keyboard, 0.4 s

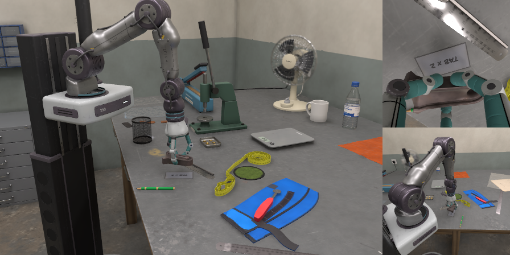R -46 458 1053, 7 100 -2, 68 -6 -73, 28, tips 0 -12 118, 11 7 119, -33 19 124. Camera 1386, 0 32 95, 100 1 0

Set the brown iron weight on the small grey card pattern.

> a3 f28 w8 q5 x15 thumb 0 -1 2 index 0 0 2
